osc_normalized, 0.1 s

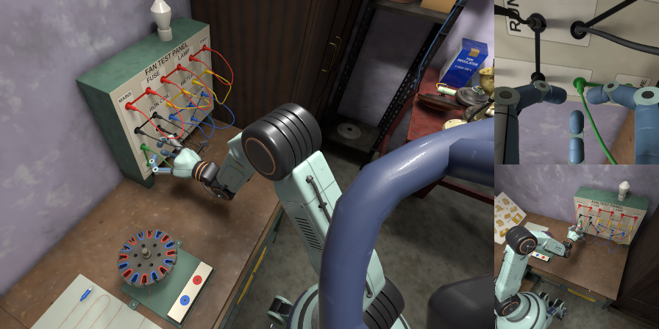R 621 -155 213, 100 -2 -2, -2 36 -93, 27, tips 0 -21 133, 18 11 132, -18 11 133. Base. Camera 140 236 852, 26 -58 -77, -88 -46 5

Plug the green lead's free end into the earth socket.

[-0.126, -0.011, 0.031, 0.020, 0.069, -0.004, 0.62, 0.000, 0.000, 0.000, 0.000, 0.000, 0.000, 0.000, 0.000, 0.000, 0.000, 0.000, 0.000]
